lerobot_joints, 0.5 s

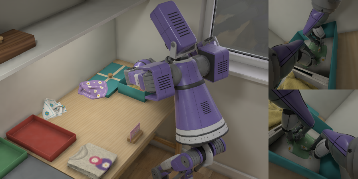R joints 108 48 -113 78 74 -23 21, 615 -249 25, 3 -1 -100, 92 39 2, 0, tips 16 34 124, 21 49 125, 7 49 125, -13 47 122. L joints 92 -4 -89 57 45 -47 48, 580 -172 24, -4 -10 -99, -89 46 -1, 0, tips 15 -39 125, 21 -54 127, 4 -51 126, -13 -47 122. Torso joints 426. Base. Camera -1069 991 1281, 71 -43 -55, -52 -86 0
{"right_j1.pos": 107.6, "right_j2.pos": 47.8, "right_j3.pos": -113.2, "right_j4.pos": 77.9, "right_j5.pos": 74.3, "right_j6.pos": -22.6, "right_j7.pos": 20.9, "right_grip.pos": 0, "right_thumb_x.pos": 16.5, "right_thumb_y.pos": 34.1, "right_thumb_z.pos": 124.3, "right_index_x.pos": 21.2, "right_index_y.pos": 49.2, "right_index_z.pos": 125.3, "right_middle_x.pos": 6.6, "right_middle_y.pos": 49.1, "right_middle_z.pos": 125.0, "right_ring_x.pos": -12.6, "right_ring_y.pos": 47.1, "right_ring_z.pos": 121.8, "left_j1.pos": 91.8, "left_j2.pos": -3.5, "left_j3.pos": -88.7, "left_j4.pos": 57.0, "left_j5.pos": 44.6, "left_j6.pos": -46.7, "left_j7.pos": 48.0, "left_grip.pos": 0, "left_thumb_x.pos": 14.8, "left_thumb_y.pos": -38.7, "left_thumb_z.pos": 125.4, "left_index_x.pos": 20.8, "left_index_y.pos": -54.1, "left_index_z.pos": 126.6, "left_middle_x.pos": 4.3, "left_middle_y.pos": -51.4, "left_middle_z.pos": 125.7, "left_ring_x.pos": -12.6, "left_ring_y.pos": -46.9, "left_ring_z.pos": 121.6, "t1.pos": 425.9, "forward.pos": 0.0, "left.pos": 0.0, "turn_left.pos": 0.0}

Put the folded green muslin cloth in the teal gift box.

{"right_j1.pos": 107.3, "right_j2.pos": 47.9, "right_j3.pos": -113.2, "right_j4.pos": 77.8, "right_j5.pos": 74.1, "right_j6.pos": -22.3, "right_j7.pos": 20.9, "right_grip.pos": 0, "right_thumb_x.pos": 15.9, "right_thumb_y.pos": 37.6, "right_thumb_z.pos": 121.3, "right_index_x.pos": 21.1, "right_index_y.pos": 57.2, "right_index_z.pos": 125.3, "right_middle_x.pos": 4.3, "right_middle_y.pos": 60.2, "right_middle_z.pos": 124.5, "right_ring_x.pos": -13.6, "right_ring_y.pos": 63.2, "right_ring_z.pos": 122.8, "left_j1.pos": 91.5, "left_j2.pos": -3.5, "left_j3.pos": -88.7, "left_j4.pos": 57.2, "left_j5.pos": 44.3, "left_j6.pos": -46.8, "left_j7.pos": 48.2, "left_grip.pos": 0, "left_thumb_x.pos": 16.0, "left_thumb_y.pos": -41.6, "left_thumb_z.pos": 121.4, "left_index_x.pos": 20.9, "left_index_y.pos": -57.5, "left_index_z.pos": 124.6, "left_middle_x.pos": 4.1, "left_middle_y.pos": -59.9, "left_middle_z.pos": 124.7, "left_ring_x.pos": -13.1, "left_ring_y.pos": -62.5, "left_ring_z.pos": 122.6, "t1.pos": 425.7, "forward.pos": 0.0, "left.pos": 0.1, "turn_left.pos": 0.0}
